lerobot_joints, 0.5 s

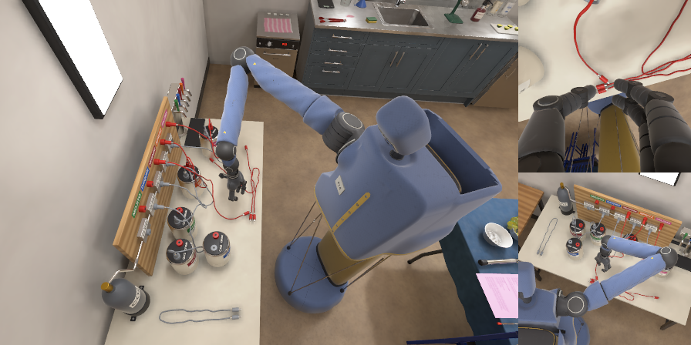R joints 106 62 -134 130 -61 -6 -77, 481 -357 195, -10 8 -99, -66 -75 1, 28, tips 0 -26 177, 15 25 178, -15 24 178. Torso joints 815. Base. Camera 657 349 1460, -21 -53 -82, -95 29 6
{"j1.pos": 106.1, "j2.pos": 62.1, "j3.pos": -134.0, "j4.pos": 130.3, "j5.pos": -61.0, "j6.pos": -5.7, "j7.pos": -76.9, "grip.pos": 18, "thumb_x.pos": 0.0, "thumb_y.pos": -26.0, "thumb_z.pos": 176.6, "index_x.pos": 15.2, "index_y.pos": 24.6, "index_z.pos": 178.4, "middle_x.pos": -15.2, "middle_y.pos": 24.4, "middle_z.pos": 178.5, "t1.pos": 815.2, "forward.pos": 0.0, "left.pos": 0.0, "turn_left.pos": 0.0}

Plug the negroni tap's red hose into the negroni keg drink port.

{"j1.pos": 93.4, "j2.pos": 56.8, "j3.pos": -135.9, "j4.pos": 131.9, "j5.pos": -54.1, "j6.pos": -23.4, "j7.pos": -111.9, "grip.pos": 18, "thumb_x.pos": 0.0, "thumb_y.pos": -26.2, "thumb_z.pos": 176.9, "index_x.pos": 15.2, "index_y.pos": 25.0, "index_z.pos": 178.0, "middle_x.pos": -15.2, "middle_y.pos": 24.3, "middle_z.pos": 178.5, "t1.pos": 815.1, "forward.pos": 0.1, "left.pos": 0.0, "turn_left.pos": 0.0}
